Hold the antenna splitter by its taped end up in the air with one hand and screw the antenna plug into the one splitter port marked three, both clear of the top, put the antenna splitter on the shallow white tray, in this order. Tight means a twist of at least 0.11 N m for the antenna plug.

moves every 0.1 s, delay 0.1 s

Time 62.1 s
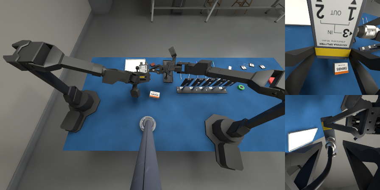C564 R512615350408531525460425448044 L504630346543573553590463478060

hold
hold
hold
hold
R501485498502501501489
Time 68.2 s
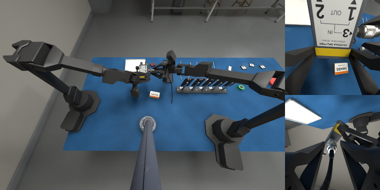C564 R513616349409533525473501404033 L504630346543573553590462478060

R499481502560480486500
R499481502558481487478
R499481502541487492500
hold
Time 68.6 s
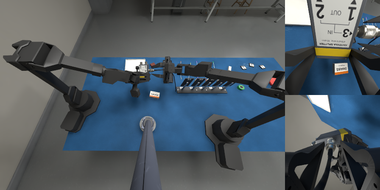C564 R513616349409533525502563422033 L504630346543573553590462479060

R499481502507499502500
R500481502498502505500
R500482502481508509500
R499483501463514514500
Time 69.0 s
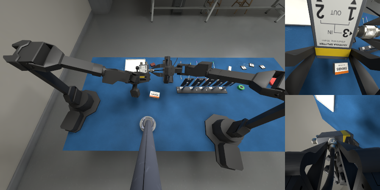C564 R513616349409533525498558419019 L504630346543573553590463478060

R499483500450518518500
R499483500446519519500
R499483500445520520500
R499483500445520520500
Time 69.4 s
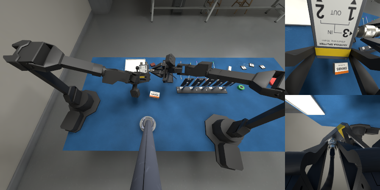C564 R513616349409533526471495404019 L504630346543573553590463478060

R499483500444520520500
R499483500443520520500
R499483500444520520500
R499483500444520520500
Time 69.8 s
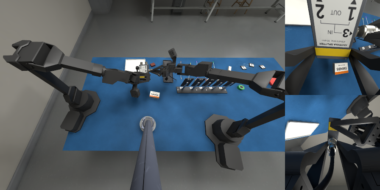C564 R513616349409533526458431441019 L504630346543573553590463478060

R499483499444520520500
R499483499444520520500
R499483499444520520500
R499483499444520520500
